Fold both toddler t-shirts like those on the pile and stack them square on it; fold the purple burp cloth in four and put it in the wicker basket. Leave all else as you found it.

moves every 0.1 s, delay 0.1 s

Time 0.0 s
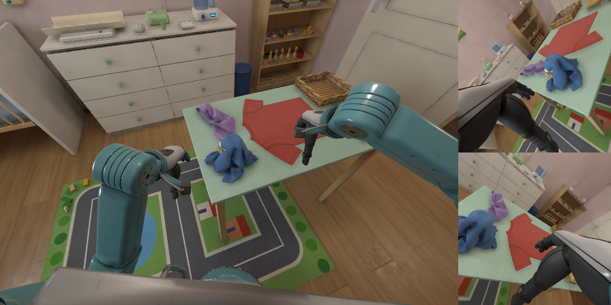C552 R556595330500600500509500600096t515488623i521606624m504606625e615569272 L470609312500600500491500400096t515512623i521394624m504394625e442614248

hold
B501498501
B503493503
B506486507
B509478510
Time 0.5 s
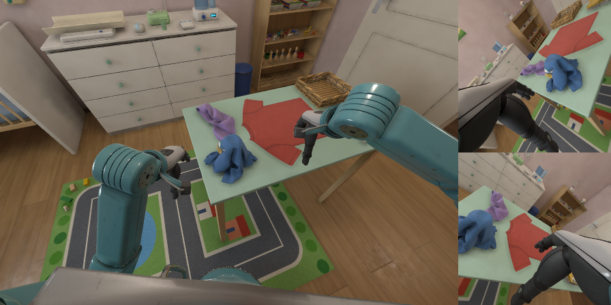C552 R556595330500600500509500600096t515488623i521606624m504606625e615569272 L471609312500600500491500400096t515512623i521394624m504394625e442614248

B512471514
B514466517
B517460519
B519455521
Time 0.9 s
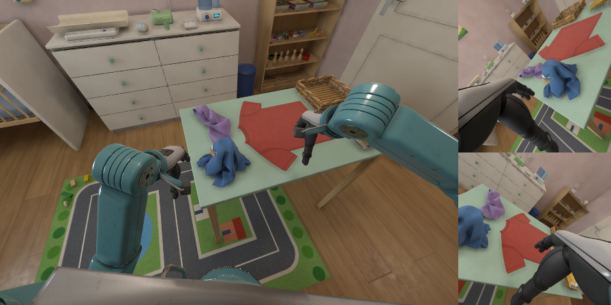C552 R556595330500600500509500600096t515488623i521606624m504606625e613569271 L470609312500600500491500400096t515512623i521394624m504394625e440614248

B521450524
B523446527
B525442528
B527440529
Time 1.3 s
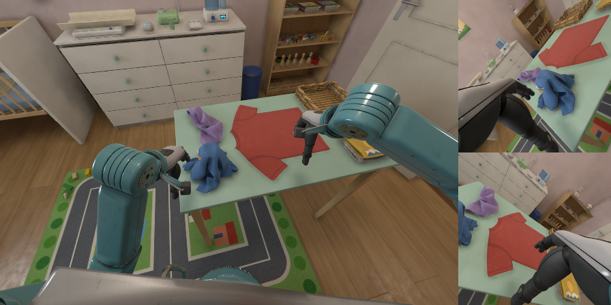C552 R556595330500600500509500600096t515488623i521606624m504606625e613569270 L470609312500600500491500400096t515512623i521394624m504394625e439614248

B527438530
B528437531
B528436531
B528437530
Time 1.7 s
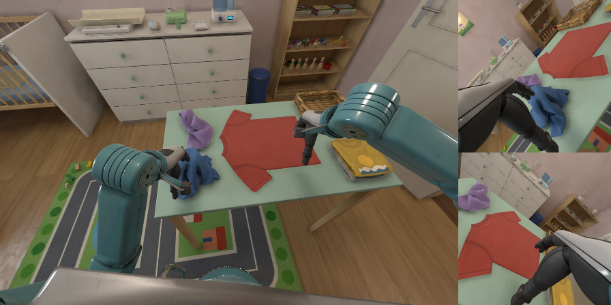C552 R556595330500600500509500600096t515488623i521606624m504606625e612569270 L470609313500600500491500400096t515512623i521394624m504394625e439614247

B527438530
B526440529
B525442528
B523446526
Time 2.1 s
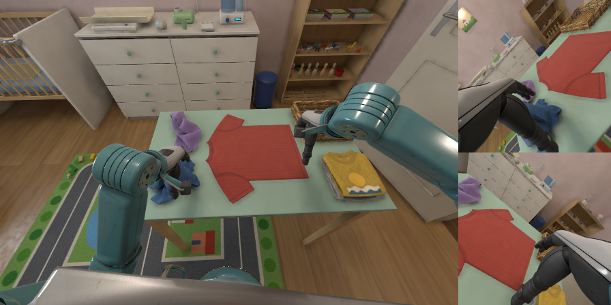C552 R556595330500600500509500600096t515488623i521606624m504606625e612569270 L470609312500600500491500400096t515512623i521394624m504394625e439614247

B522450525
B520454522
B517459520
B514465517
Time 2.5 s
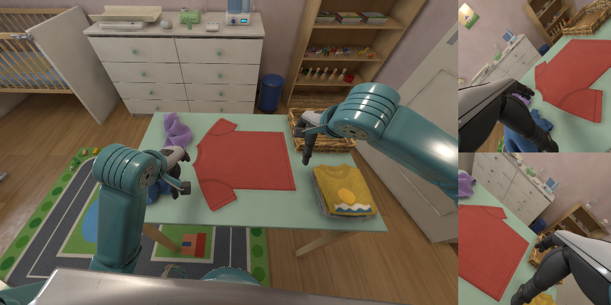C552 R556595330500600500509500600096t515488623i521606624m504606625e613569270 L470609312500600500491500400096t515512623i521394624m504394625e440614247

B512472514
B509478510
B506485507
B503492504
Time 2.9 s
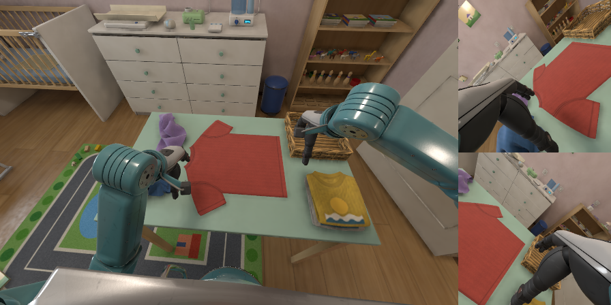C552 R556595330500600500509500600096t515488623i521606624m504606625e614569271 L470609312500600500491500400096t515512623i521394624m504394625e441614247

hold
hold
hold
hold
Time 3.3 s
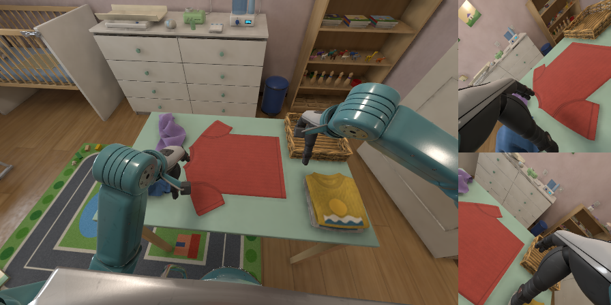C552 R556595330500600500509500600096t515488623i521606624m504606625e615569272 L470609312500600500491500400096t515512623i521394624m504394625e442614248

hold
hold
R499503499500499500500t500502501i500498501m500498500 L501502499t500498501i500502501m500502500e495500499
R499507498500498500500t500507501i500493501m500492500 L502505498500501500500t500493501i500507501m500508500e491500498
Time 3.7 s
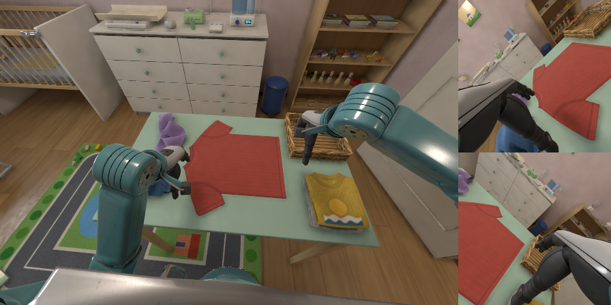C552 R556595330500600500509500600096t515488623i521606624m504606625e615569272 L470609312500600500491500400096t515512623i521394624m504394625e442614248

R499512496500496500500t500511501i500489501m500488500 L503508498500502500500t500489501i500511501m500512500e488500495
R498516495500494500500t500512500i500487500m500488500 L504511497500503500500t500487500i500513500m500512500e487500493
R498519494500493500500t500512500i500489500m500488500 L505513496500503500500t500488500i500511500m500512500e482499493
R497521494500493500500t500512500i500489500m500488500 L505515495500503500500t500488500i500511500m500512500e480499493
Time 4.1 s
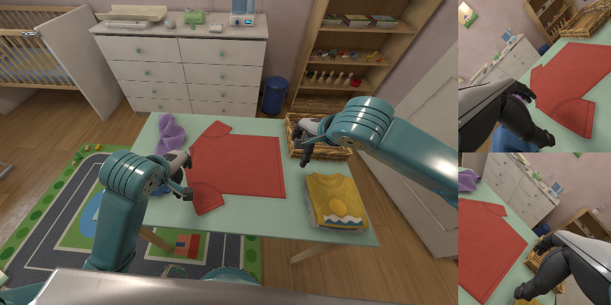C552 R555601328500600500502500600077t515501624i521592625m504594625e616571269 L472613311500600500488500401077t515499624i521408625m504407625e437614246

R497522494500493500500t500514500i500488500m500488500 L505515495500504500500t500486500i500512500m500512500e484499491
R497523493500493500500t500513500i500488500m500488500 L506516495500504499500t500487500i500512500m500512500
R498523493500493500500t500511500i500489500m500488500 L506515496500504499500t500489500i500511500m500512500
R497522494500492500500t500502500i500498500m500499500 L506515495500504500500t500498500i500503500m500501500
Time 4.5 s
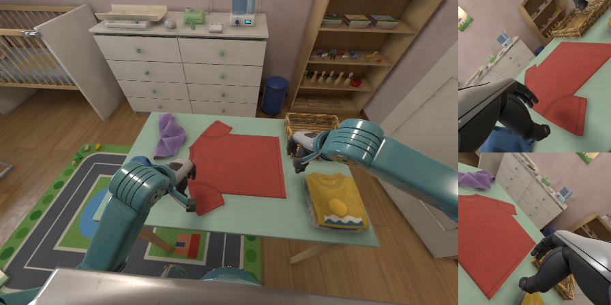C552 R554610325500600500491500600047t515516624i521578626m504579625e618574265 L474620309500600500483500401047t515484624i521422626m504421625e431613242

R497522494500492501500t501514498i500490498m500495499 L506515496500504500500t501486498i500510499m500505499
R497523493500493501500t500501500i500497500m500497500 L505516496500503500500t500499500i500502500m500503500
R497523493500493500500i500499500m500499500 L505516495500503500500t500497500i500504500m500503500
R497522494500493500500t501511498i500492499m500495499 L506515495500504500500t501486497i500510498m500507499
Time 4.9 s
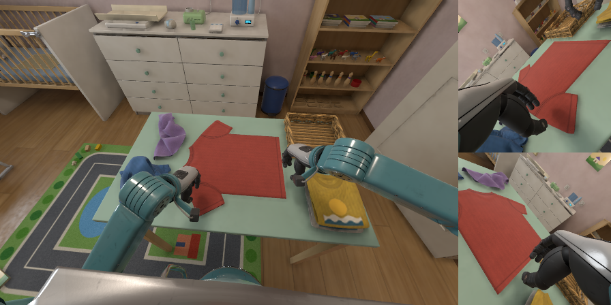C552 R553620322500600500480500598033t516524624i521570625m504573625e620577260 L477626307500600500478500403033t516476624i521430625m504427625e429613237

R497522494500492500500t500499500i500501500m500499500 L506515495500504500500t500501500i500499500m500501500
R497522494500492500500 L506515495500504499500
R498522494500493500500 L505515496500503499500
R497522493500493500500 L505516496500503500500
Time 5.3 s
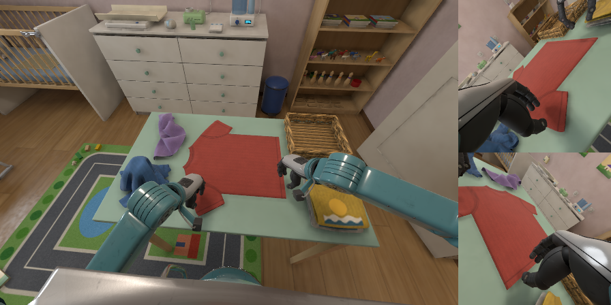C552 R551630320500600500469500595033t515523624i521571625m504572625e620579257 L479633305500600500472500404031t516476624i521430625m504429625e427613233

R498521494500493500500 L505514496501503500500m500499500
R498517495501494500500 L505512496500503500500
R499513496500496500500 L503509497500502500500
R499509498500497500500 L502506498500502500500
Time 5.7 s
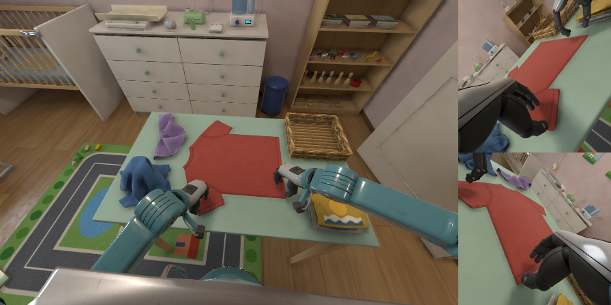C552 R550638317500600500460500592035t515521624i521572625m504572625e620581254 L481639304500600500468500405034t515478624i521428625m504428625e426612230

R499504499 L501503499
hold
R500500500
hold
Rt500502500i500498500m500498500
R500501500t500504500i500496500m500496500 L500501500
R500502500i500496500m500496500 L500502500
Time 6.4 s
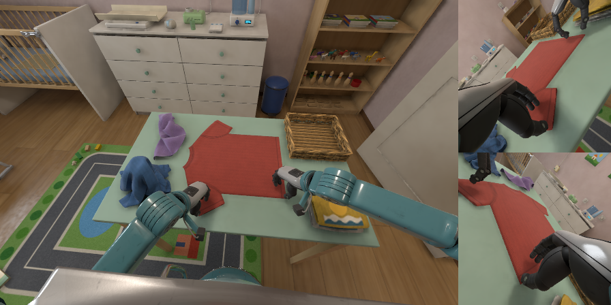C552 R550640317500600500458500591035t515522624i521572625m504572625e620582253 L482640303500600500467500406034t515478624i521428625m504428625e425612230

R500504500t500500501i500501500m499500500 L500503501
R500505500t500508498i500495499m500497499 L500505501
R500506501t500501500i500499500m500499500e500499501 L500506501
R500507501t500506499i500497500m500498500 L500506501
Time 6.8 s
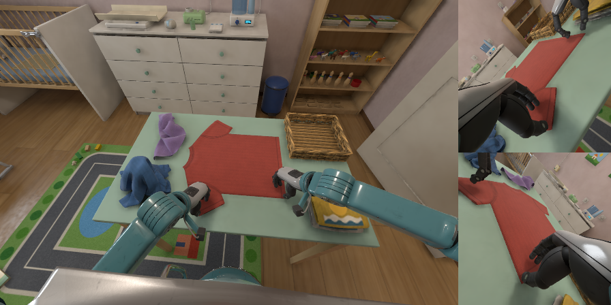C552 R550641317500600500458500591028t515525624i521569625m504569625e620582253 L482641303500600500467500406034t515478624i521428625m504428625e425612230

R500507501t501512497i500493498m500496499 L500506501
R500507500500500501500t500501500i500499500m500499500 L500507500
R500506500t500495502i500502501m500501501 L500506500
R501505500t499491502 L500505500
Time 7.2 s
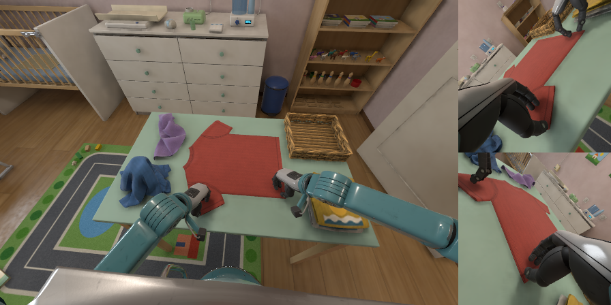C552 R550644317500600500458500591014t516535622i521562624m504565624e619583253 L482644304500600500467500406034t515478624i521428625m504428625e425612229

R500504501 L500504501
R500503501t500498500i500501500m500501500 L500503501
hold
hold
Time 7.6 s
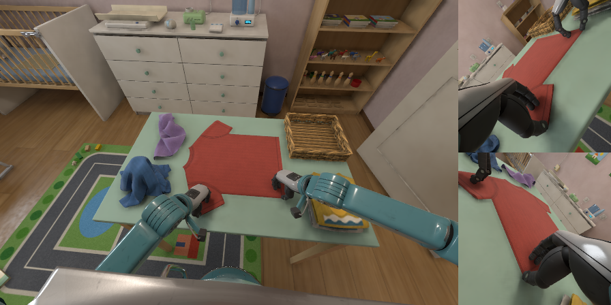C552 R550646318499600500458500591025t515526624i521567625m504567626e619583253 L482646304500600500467500406034t515478624i521428625m504428625e425612229

hold
R500501500 L500501500
L500502500
R500501500 L500502500
hold
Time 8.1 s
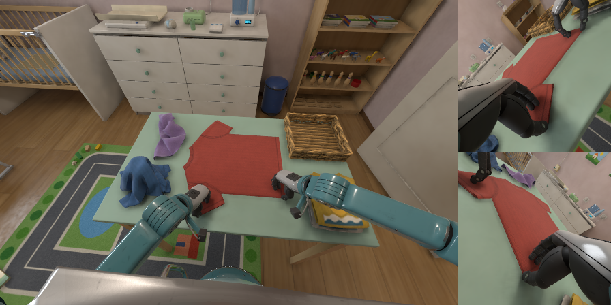C552 R550646318499600500458499591026t515526624i521567625m504567625e619583253 L482646304500600500467500406034t515478624i521428625m504428625e425612229

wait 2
R500501500 L500502500i500499500
R500502500i500501500
hold
Rm501501500 Lm500500501
Lt499501501
hold
Rt500503500i500499500m500498500 Lt500498500i500502500m500502500
Rt500505500i500496500m499496500 Lt500495500i500504500m500505500
Lt500494500
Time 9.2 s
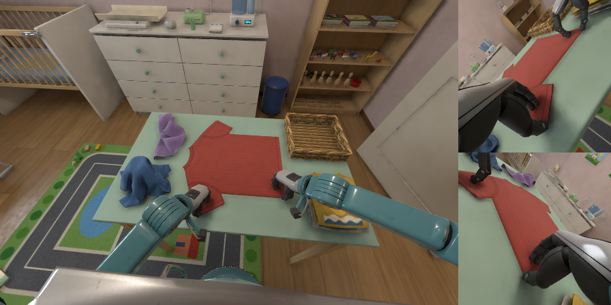C552 R550647318499600501458499591025t515526624i521567625m505567625e619584253 L482646304500600500467500406034t515478625i521429625m504429625e425612229

Rt500505500i500496500m500496500 Li500504500m500505500
Rt500504500i500496500m500496500 Lt500495500i500504500m500505500
Rt500504500i500496500m500496500 Lt500495500i500504500m500505500
Rt500504500i500495500m500496500 Lt500495500i500505500m500505500
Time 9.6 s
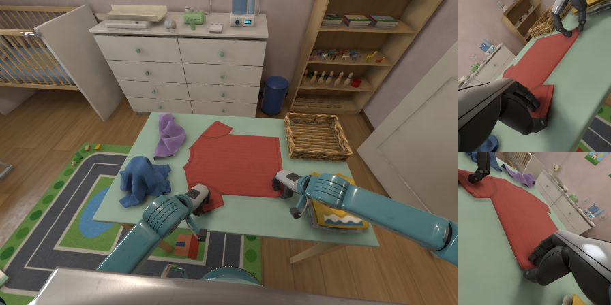C552 R550647318499600501458499591016t515532624i521563625m504563625e619584253 L482646304500600500467500406024t515473625i521433625m504434625e425612229

Rt500504500i500495500m500495500 Lt500494500i500505500m500506500
Rt500504500i500495500m500495500 Lt500494500i500505500m500506500
Rt500504500i500494500m500495500 Lt500494500i500505500m500506500
Rt500504500i500494500m500495500 Lt500494500i500505500m500506500
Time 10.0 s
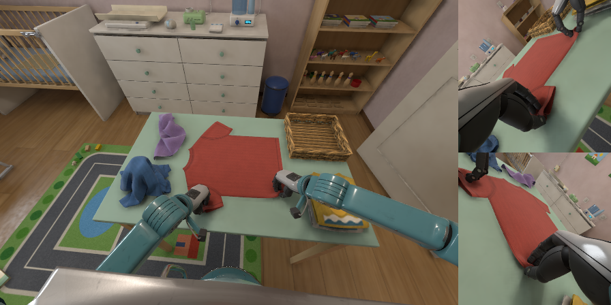C552 R550646318499600501458499591006t516537624i521558626m504558625e619584253 L482646304500600500467500406013t515467625i521438625m504439626e425612229

Rt500505500i500493500m500495500 Lt500494500i500506500m500506500
Rt499505500i500493499m500494500 Lt500493499i500506499m500506499
Rt499507499i500493498m500494499 Lt500492499i500506500m500507499
Rt500506499i500496499m500498499 Lt500493499i500506500m500506499
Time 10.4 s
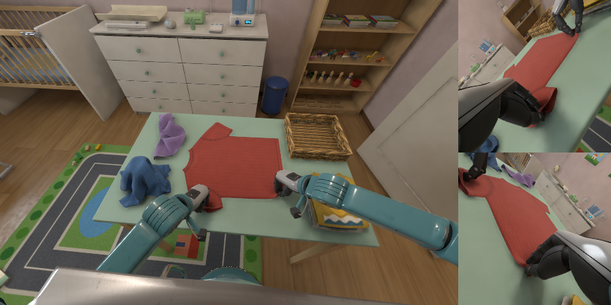C552 R550646318499600501458499591000t516539625i521553626m504554626e619584253 L482646304500600500467500406001t515461625i521444626m504445626e425612229

Rt501518493i498487495m501494496 Li500506499m500506499
Rt503531485i497479490m501489494 Lt500497499i500507498m500504499
Rt505540478i496472486m501486493 Lt501482494i499513495m500506497
Rm501486493 Lt503469486i497521490m501510494
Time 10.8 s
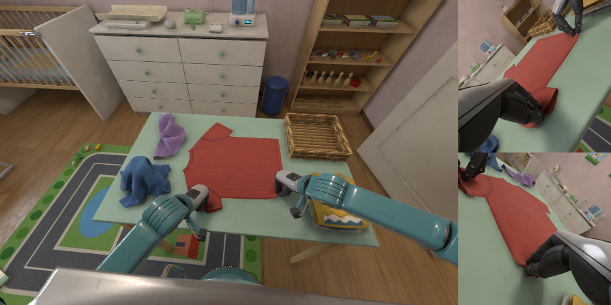C552 R550646318499600501458499591000t515539625i521552626m504552625e619584253 L482646304500600500467501406000t515460626i522446626m504448626e425612229

Lt505459478i496527486m501514492
hold
hold
hold
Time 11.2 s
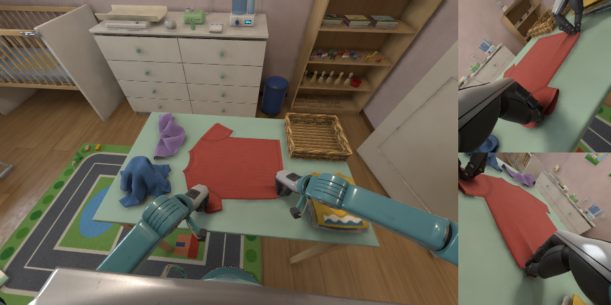C552 R550646318499600500458499591000t514540625i521547624m505551625e619584253 L482646304500600500467500406000t515459625i522448626m506449626e425612229

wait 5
R501501500499500500500 L499500500
R501499500 L499497500
R501497500499500500500 L500494501499500501500
R501495500499500500500 L500490502
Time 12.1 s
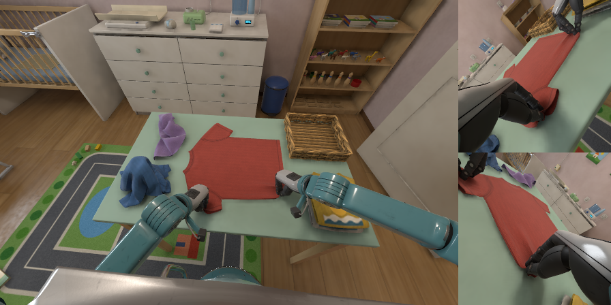C552 R550646317499600500458500591000t514540625i521547624m505551625e619583253 L482646304500600500467500406000t515459625i522448626m506449626e425612229

R500494501498500500500 L501487503498500500500
R500493501498500500500 L501486504
R500494501498500500500 L501487505498499500500
R500495501498500500500 L500487505498499500500
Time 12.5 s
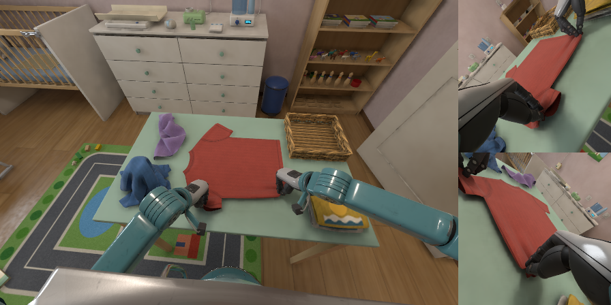C552 R550643318499600497458503591000t514540625i521547624m505551625e619582254 L482640305500600497467497406000t515459625i522448626m506449626e426612232

R500495502497500500500 L500488506497500500500
R500495502497500501500 L500488508497500500500
R500496502497501501500 L501489509497500501500
R501496503497501500500 L501489509497500501500
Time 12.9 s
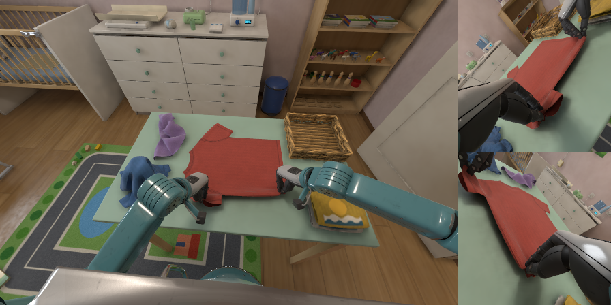C552 R550641318499600493458506591000t514540625i521547624m505551625e619581256 L482635308500600493467494406000t515459625i522448626m506449626e429613238

R500496503497500500500 L501489510497500500500
R500497503497500500500 L501489512497500500500
R500498503497500500500 L501491511497500500500
R501498502 L501493510498500500500
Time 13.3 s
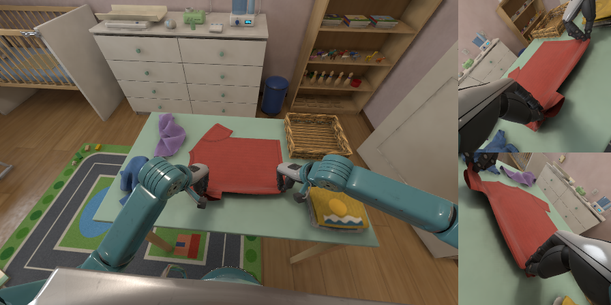C552 R550640319499599488459510590000t514540625i521547624m505551625e619580258 L482630313499599489467489406000t515458625i522448626m506449626e432613246

R501499501498500500500 L501495508498500500500e499498515
R500499501 L500496506e495497514
hold
hold
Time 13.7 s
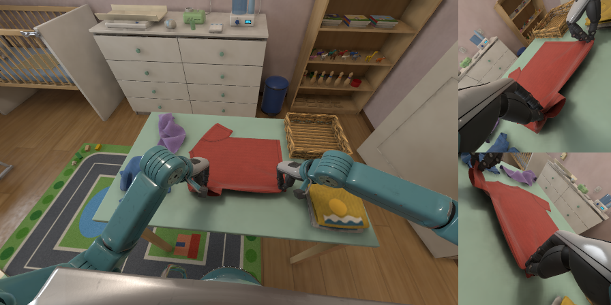C552 R551639320499599486459512590000t514541625i521547624m505551625e618579259 L483628315499599486467487406000t515458625i522448626m506449626e432612252

L501500500
hold
hold
hold
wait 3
